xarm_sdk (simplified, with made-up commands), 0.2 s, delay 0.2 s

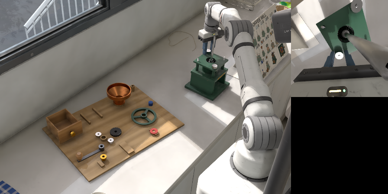R 608 -476 178, -2 1 -100, 31 95 0, 33. Base. Camera -281 953 1233, 52 -57 -64, -73 -69 2
arm.set_servo_cartesian([607.9, -475.7, 178.3, 179.8, -1.3, 161.8])
arm.set_gripper_position(255)
base.move(0.0, 0.0, 0.0)

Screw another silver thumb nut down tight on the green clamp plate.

arm.set_servo_cartesian([607.2, -476.1, 177.2, 178.5, -0.7, 214.4])
arm.set_gripper_position(254)
base.move(-0.2, 0.0, 0.0)
